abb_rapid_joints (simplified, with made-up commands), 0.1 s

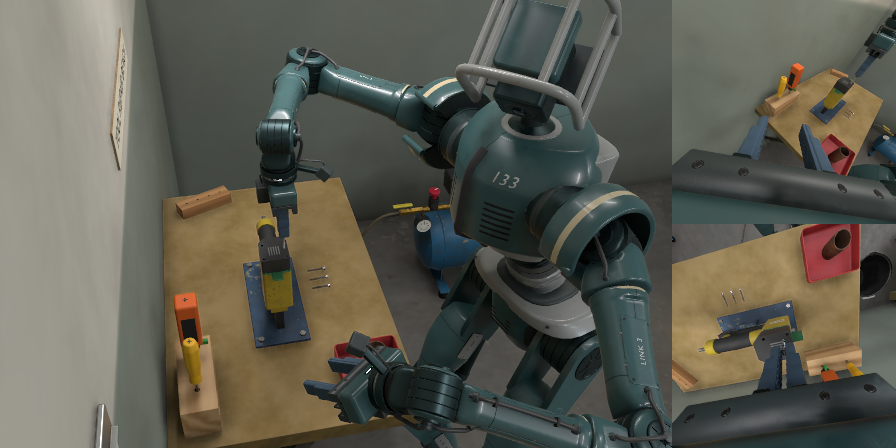R joints 104 54 -95 114 -80 93 -105, 412 -220 287, 0 -1 -100, 26 97 -1, 7. L joints 50 57 -36 102 108 -61 -38, 517 188 333, 34 -80 -49, -92 -40 1, 44. Torso joints 416. Base. Camera 808 826 1147, -35 -71 -61, -89 45 -1
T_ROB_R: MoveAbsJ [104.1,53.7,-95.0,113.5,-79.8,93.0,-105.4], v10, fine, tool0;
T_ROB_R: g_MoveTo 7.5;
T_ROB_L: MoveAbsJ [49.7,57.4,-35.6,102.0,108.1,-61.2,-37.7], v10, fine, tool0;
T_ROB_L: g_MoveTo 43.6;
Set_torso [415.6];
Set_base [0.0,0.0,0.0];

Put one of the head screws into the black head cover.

T_ROB_R: MoveAbsJ [103.3,52.9,-95.2,113.4,-80.5,92.0,-104.8], v80, fine, tool0;
T_ROB_R: g_MoveTo 0.0;
Set_base [-0.1,0.0,0.0];
